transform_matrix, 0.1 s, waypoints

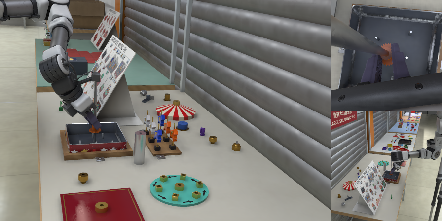R 633 -68 71, 53 20 -82, 36 -93 0, 17. Base. Camera 483 -1223 509, 29 90 -31, 96 -29 7
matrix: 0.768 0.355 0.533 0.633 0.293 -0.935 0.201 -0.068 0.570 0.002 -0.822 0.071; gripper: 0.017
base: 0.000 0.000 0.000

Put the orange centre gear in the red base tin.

matrix: 0.764 0.354 0.539 0.632 0.289 -0.935 0.205 -0.069 0.577 -0.001 -0.817 0.030; gripper: 0.000
